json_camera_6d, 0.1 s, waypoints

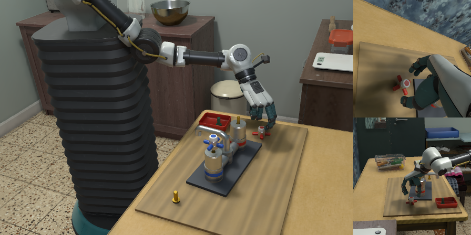R 277 11 1169, 6 86 50, 50 41 -76, 58, tips 15 10 125, 24 83 126, 6 83 125, -10 40 62, -21 39 56. Base. Camera 682, -7 -86 -50
{"arm": {"position": [0.277, 0.011, 1.169], "rotation": [0.862, -0.299, 0.409, 0.503, 0.408, -0.762], "gripper": 0.058, "thumb": [0.015, 0.010, 0.125], "index": [0.024, 0.083, 0.126], "middle": [0.006, 0.083, 0.125], "ring": [-0.010, 0.040, 0.062], "little": [-0.021, 0.039, 0.056]}, "base": [0.000, 0.000, 0.000]}

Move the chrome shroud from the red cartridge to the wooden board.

{"arm": {"position": [0.272, -0.006, 1.156], "rotation": [0.900, -0.259, 0.352, 0.433, 0.429, -0.793], "gripper": 0.058, "thumb": [0.015, 0.009, 0.124], "index": [0.024, 0.083, 0.126], "middle": [0.006, 0.083, 0.125], "ring": [-0.010, 0.040, 0.062], "little": [-0.021, 0.039, 0.058]}, "base": [0.000, 0.000, 0.000]}
